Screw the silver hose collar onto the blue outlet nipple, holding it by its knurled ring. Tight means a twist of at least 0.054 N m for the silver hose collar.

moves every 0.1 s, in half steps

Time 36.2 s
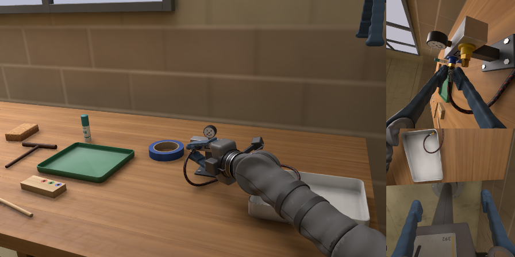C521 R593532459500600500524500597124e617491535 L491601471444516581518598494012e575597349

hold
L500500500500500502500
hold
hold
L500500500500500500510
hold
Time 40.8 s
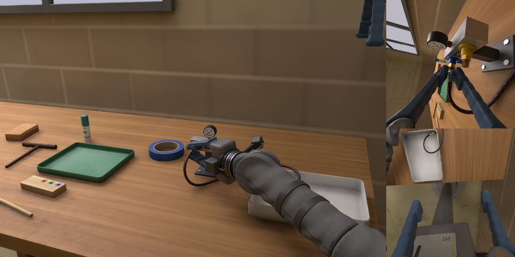C521 R593532459500600500524500597124e617491535 L491601471444516581519598494012e575598349

hold
hold
hold
L498500502498500500510
hold
hold
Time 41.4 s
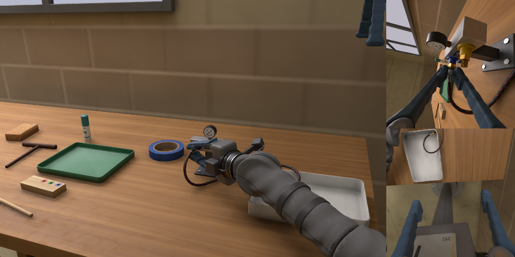C521 R593532459500600500524500597124e617491535 L491601471444515581517598494012e575598349

hold
hold
hold
hold
L500500500493500476500
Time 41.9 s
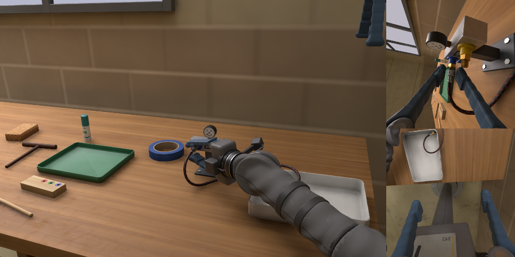C521 R593532459500600500524500597124e617491535 L491601471444516581517598493022e575598350

L500504500480500441500
L500504498469500413500
L502508496459500397500e395366535
L506508494458500389500e400354565
L510502496456502387500e413348597
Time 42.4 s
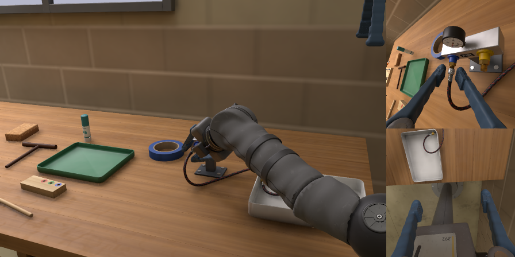C521 R593532459500600500524500597124e617491535 L490603471466560573569568476022e560580353

L512496496463502401500
L512492496471502421500
L512494496476502439500
L508496498480500449500
L504498500481500453500
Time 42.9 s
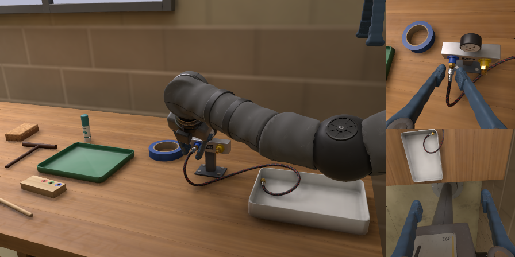C521 R593532459500600500524500597124e617491535 L492603470503580560592521467022e551557373

L504496500487500464500
hold
hold
hold
hold
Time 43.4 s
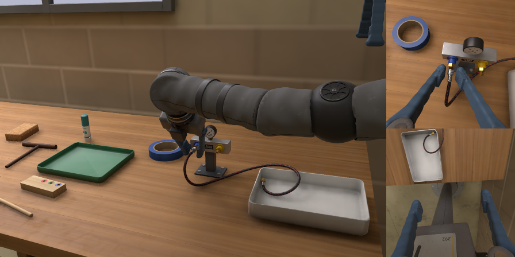C521 R593532459500600500524500597124e617491535 L492602470514581556594508466022e552548386

hold
L498500498498500500478
hold
hold
L500502500
hold
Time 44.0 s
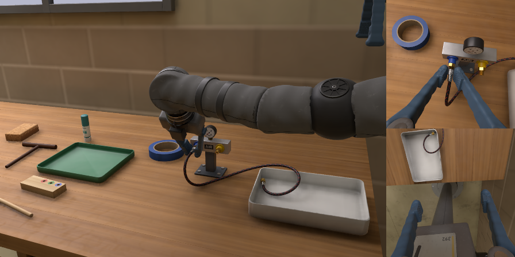C521 R593532459500600500524500597124e617491535 L492602470514582556594507466012e552547387

hold
hold
L498502500504500510500
L498502500509500524500
L496502502513500536500
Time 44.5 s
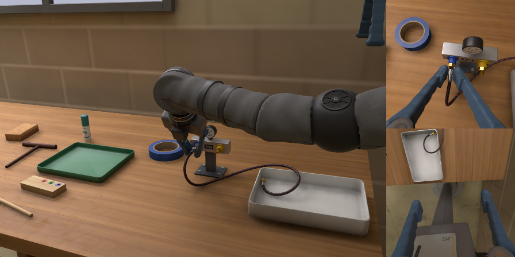C521 R593532459500600500524500597124e617491535 L492602470508581557593515466012e551550382

L496502502517500543500
L496502502517500545500
L494502502522500559500e521590401
L494502502529500579500e539612393
L492500504537500597500e561632394
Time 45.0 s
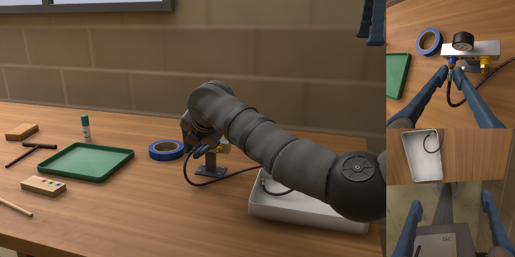C521 R594532459500600500524500597124e617491535 L491602470477569568579555472012e553567361

L492498504541502605500e581640411
L492496504541502609500
L494494506541504609500
L496496504531502587500
L498498504518502555500e558562506
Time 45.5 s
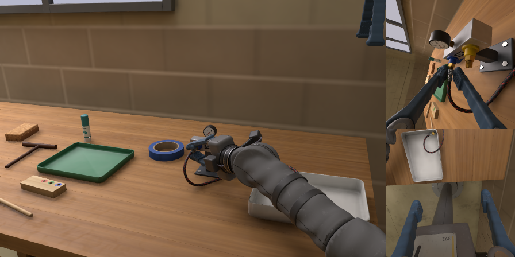C521 R593532459500600500524500597124e617491535 L491601471445519581524597493012e572594348

L498498502
L498500502500500510500
hold
hold
L498500502498500500510
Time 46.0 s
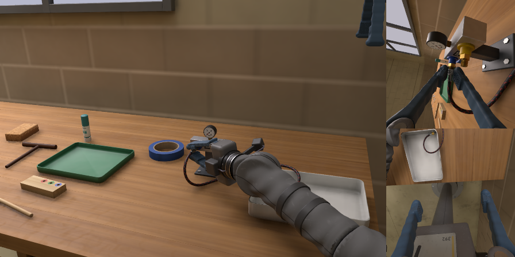C521 R593532459500600500524500597124e617491535 L491601471444515582517598494012e575598349

hold
hold
hold
hold
L498500502491500476500
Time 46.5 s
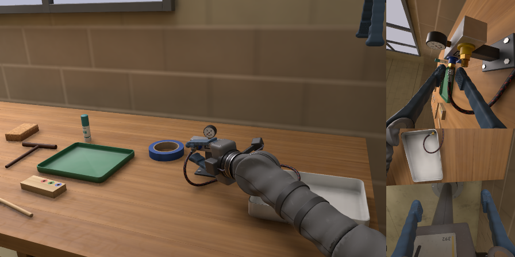C521 R593532459500600500524500597124e617491535 L491601471444516581518598493022e575597349

L498502502480500443500
L500504500469500413500
L504508496461500397500
L508508494458500389500
L510504494456500387500e415348597
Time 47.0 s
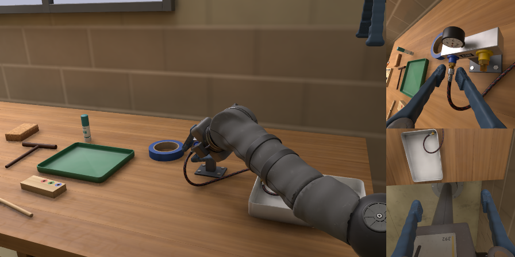C521 R593532459500600500524500597124e617491535 L490603471467560573569568476022e560579353

L512496496461502401500
L512492496471502421500
L510492498476502439500
L506496498480500449500
L504498500481500453500
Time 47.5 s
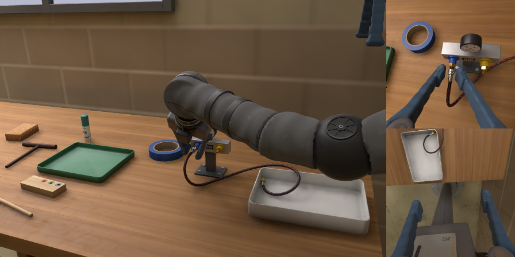C521 R593532459500600500524500597124e617491535 L492603471504580560592521466022e551557373

L504498498487500464500
hold
hold
L500500498
hold
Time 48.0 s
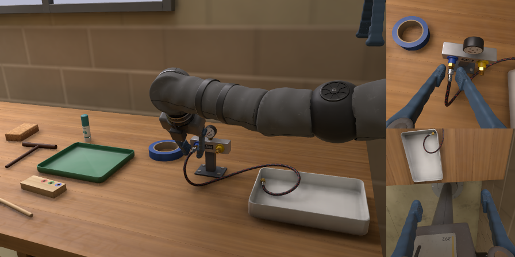C521 R593532459500600500524500597124e617491535 L492603470514581556594508466022e552548386

hold
L500500500498500500478
hold
hold
hold
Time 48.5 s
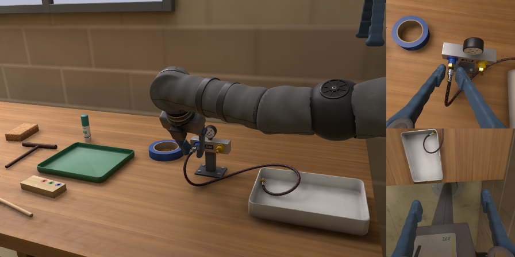C521 R593532459500600500524500597124e617491535 L492602470514582556594507466018e552547387

hold
hold
hold
L498502500504500510500
L498502500509500522500
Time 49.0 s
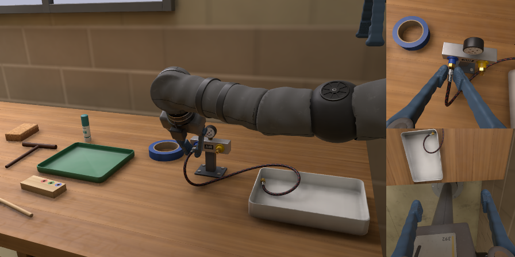C521 R593532459500600500524500597124e617491535 L492602470512582556593510466012e552548386

L496502500513500534500
L496502500515500540500
L496502500517500543500
L494502500522500557500
L494502502530500577500e538610391
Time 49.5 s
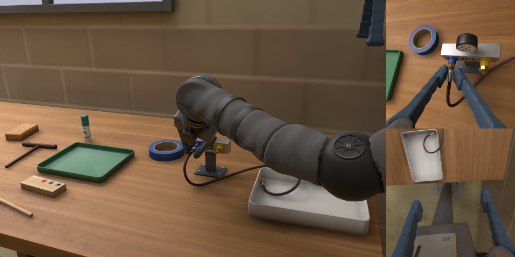C521 R593532459500600500524500597124e617491535 L492602471487575565585541469012e551562366

L492500502535500595500e559630392
L492498504539502605500e581642409
L492496504541502609500
L494494504540502611500
L496496502533502591500e596612493
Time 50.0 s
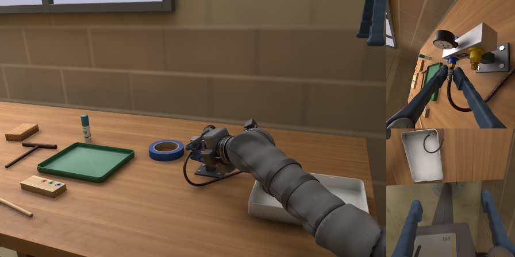C521 R593532459500600500524500597124e617491535 L491602471447529580535593489012e567589349

L498496502518502559500
L498498502
hold
L498500502500500504500
hold
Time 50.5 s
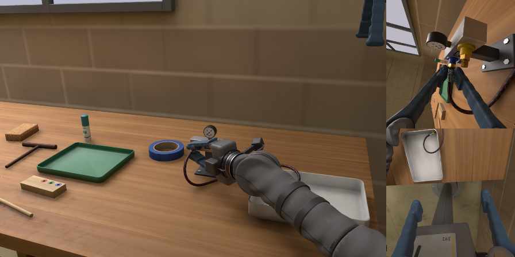C521 R593532459500600500524500597124e617491535 L491601471444515582517598494012e575597349

hold
L498500502500500500510
hold
hold
hold
hold
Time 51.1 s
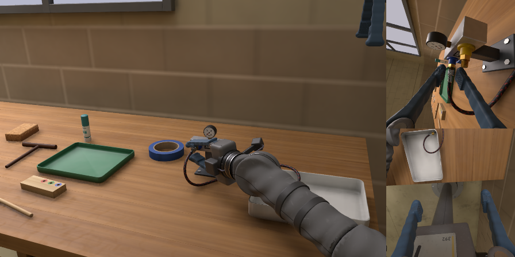C521 R593532459500600500524500597124e617491535 L491601471444515582517598494022e575597350

L498500500491500480500
L498504500480500445500
L500504498469500415500
L504506496461500397500
L508506494457500391500
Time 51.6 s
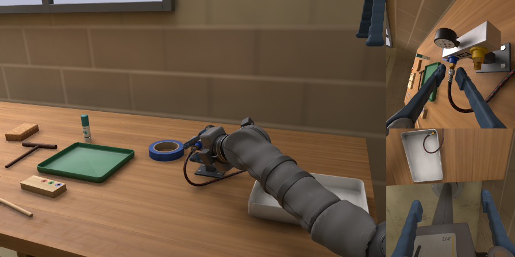C521 R593532459500600500524500597124e617491535 L490602471454543578551585483022e564585351

L510504494456500389500e413350593
L512498496461502399500
L512494498469502419500
L510492498476502437500
L506496498480500447500
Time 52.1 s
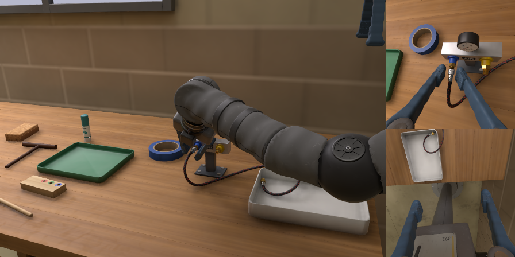C521 R593532459500600500524500597124e617491535 L491603471495578563589532468022e552561369

L504498498481500453500
L504498498485500464500
L504496498491500478500
L502498498
hold
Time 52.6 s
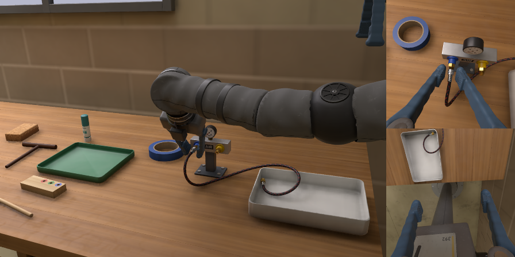C521 R593532459500600500524500597124e617491535 L492603470514582556594508466022e552548386

hold
hold
L500500500500500500478
hold
L500500500
hold
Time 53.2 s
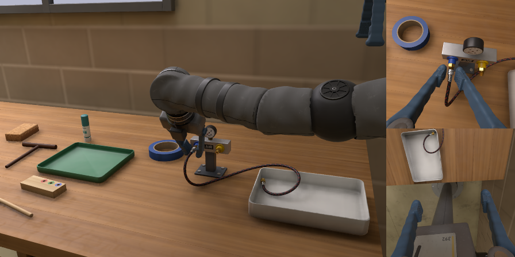C521 R593532459500600500524500597124e617491535 L492602470514582556594508466013e552548386

hold
hold
hold
L498502500502500508500
L498502500507500520500
L496502500513500534500
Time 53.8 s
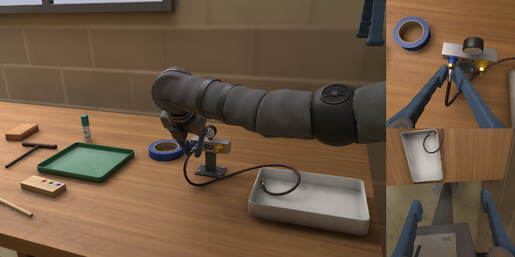C521 R593532459500600500524500597124e617491535 L492603470511582557593511466012e551550383

L496502500515500540500
L496500500517500543500
L494502500520500555500
L494502502528500575500e535606393
L492500502535500593500e557628392
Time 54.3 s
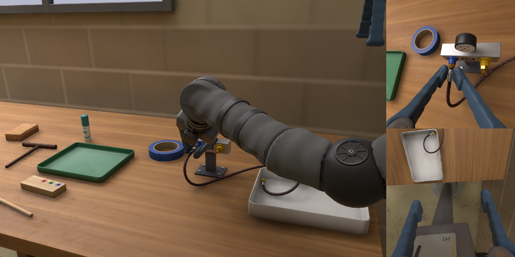C521 R593532459500600500524500597124e617491535 L492602471484573566583546470012e553565362

L492498502541502605500e577642406
L492496504541502609500e594644433
L494494504540504611500e609642465
L496494502533502593500
L498496502520502563500
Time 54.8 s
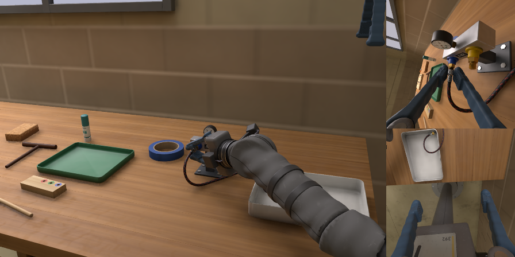C521 R593532459500600500524500597124e617491535 L491601471447525581530595490012e571594349

hold
hold
hold
hold
hold
L498500502500500500510
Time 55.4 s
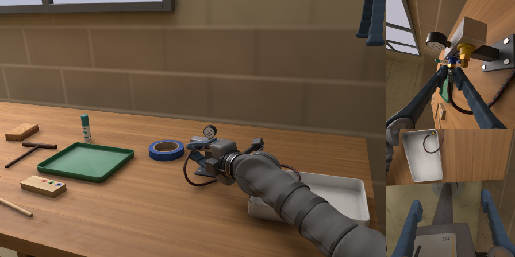C521 R593532459500600500524500597124e617491535 L491601471444515582517598494012e575597349

hold
hold
hold
hold
hold
L500502500493500482500
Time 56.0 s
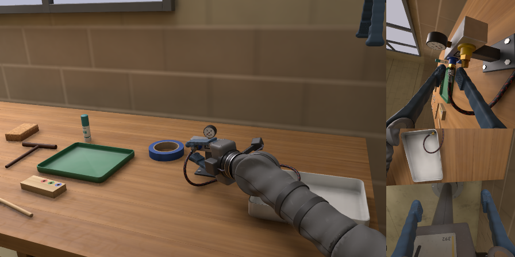C521 R593532459500600500524500597124e617491535 L491601471444515582517598494022e575597349

L500504500480500449500
L500504498469500419500
L502506496461500399500
L506508494457500391500e400356557
L510504494456500387500e413350591
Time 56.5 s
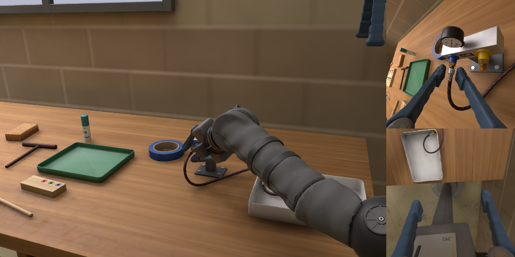C521 R593532459500600500524500597124e617491535 L490603471465558573567571476022e560580352

L512498496461502397500
L512492498469502417500
L510492498476502435500
L508494498480500447500
L504498498482500451500
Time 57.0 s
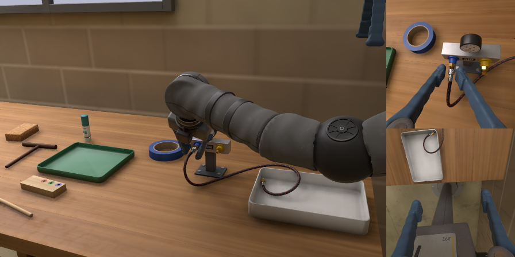C521 R593532459500600500524500597124e617491535 L492603471503580560592522467022e551558372

L504498498485500462500
hold
hold
hold
L500500500
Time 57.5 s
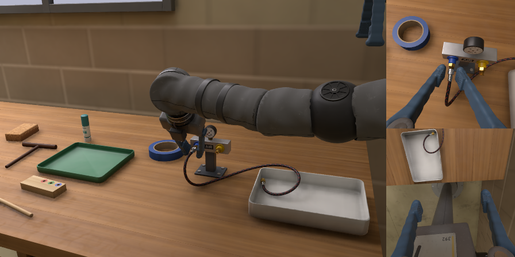C521 R593532459500600500524500597124e617491535 L492603470514581556594508466022e552548386

hold
hold
L500500500498500500478
hold
L500500500
hold
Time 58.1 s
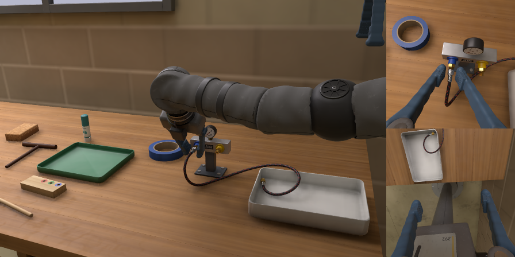C521 R593532459500600500524500597124e617491535 L492602470514582556594508466022e552547387

hold
hold
L498502500504500506500
L498502500507500520500
L496502500513500532500
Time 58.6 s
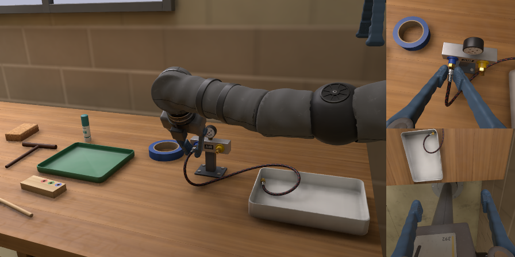C521 R593532459500600500524500597124e617491535 L492603470511582556593511466012e551550383

L496502500515500540500
L496500500517500543500
L496502500520500553500
L494502502528500573500e533604395
L492500502535500591500e553626392
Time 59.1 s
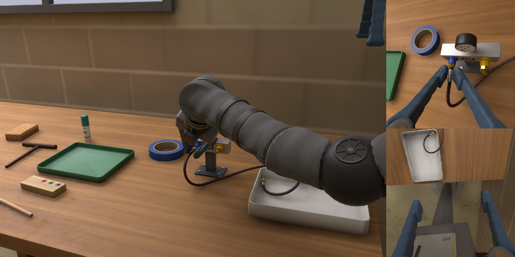C521 R593532459500600500524500597124e617491535 L492602471484574566584545469012e552565362

L492498502539502603500e575640404
L492496504541502609500
L494494504540504611500
L496494504535502597500e606626491
L498496502522502565500e574582506
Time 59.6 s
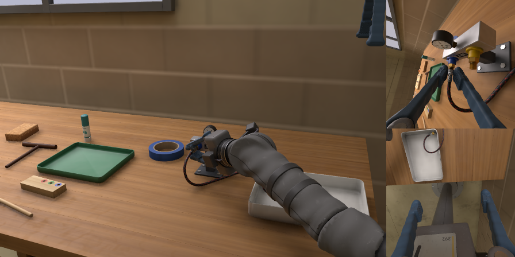C521 R593532459500600500524500597124e617491535 L491601471447526581531595490012e571593349

hold
hold
hold
hold
hold
L498500502500500502510
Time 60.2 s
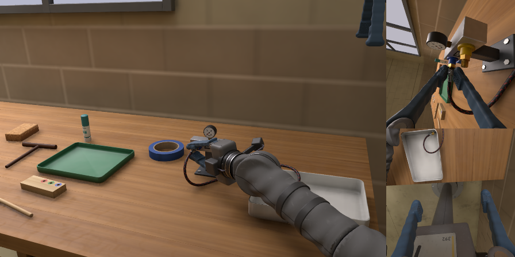C521 R593532459500600500524500597124e617491535 L491601471444515582518598494012e575598350

hold
hold
hold
hold
hold
L500500500493500484500
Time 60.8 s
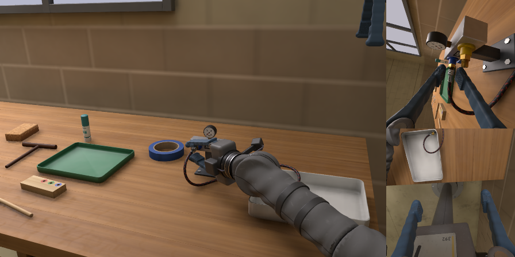C521 R593532459500600500524500597124e617491535 L491601471444515582517598494022e575598350

L500502500482500451500
L500504500471500421500
L502506498463500401500
L506508494457500391500
L508504494456500387500
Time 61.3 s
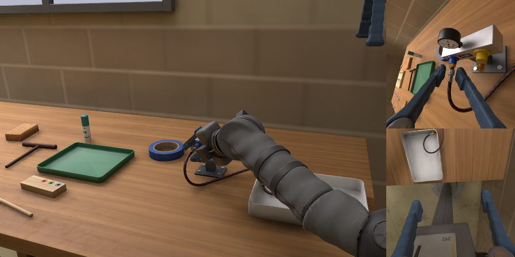C521 R593532459500600500524500597124e617491535 L490603471460552576560577479022e562582353

L512500494459500395500
L512494496467502415500
L510492496474502433500
L506494498480502447500
L504498498481500453500
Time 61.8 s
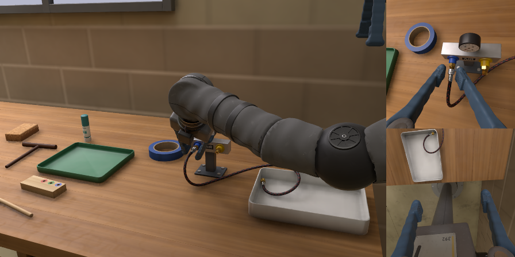C521 R593532459500600500524500597124e617491535 L492603471500579561591526467022e551558372

L504498498485500462500
L504498498
L502498498494498488500
hold
L500500500
